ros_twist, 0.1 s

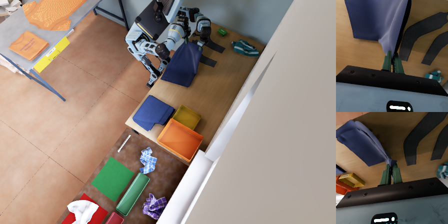R 439 -13 271, 27 -6 -96, 5 100 -5, 7. L 578 -16 270, -8 -4 -100, 1 100 -4, 6. Base. Camera 1031 -1176 1725, -23 31 -92, 84 54 -3

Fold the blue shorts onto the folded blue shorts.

right_twist: {linear: {x: 0.004, y: -0.001, z: 0.102}, angular: {x: 0.00, y: 0.00, z: 0.00}}
right_gripper: {position: 0.006}
left_twist: {linear: {x: -0.005, y: -0.001, z: 0.098}, angular: {x: -0.03, y: -0.11, z: 0.00}}
left_gripper: {position: 0.004}
cmd_vel: {linear: {x: 0.000, y: 0.000}, angular: {z: 0.00}}
